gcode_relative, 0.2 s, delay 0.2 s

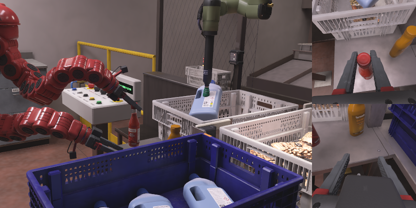R 724 -41 97, 79 37 -50, 43 -90 0, 62. L 734 141 223, 56 49 -67, 66 -75 0, 27. Camera 1065 -1097 570, -19 95 -25, 98 20 2

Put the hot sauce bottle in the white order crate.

T1 G91 G1 X0.0 Y-0.1 Z0.0
T2 G91 G1 X17.6 Y24.3 Z41.4 A-0.3 B0.2 C-0.9 S0.0
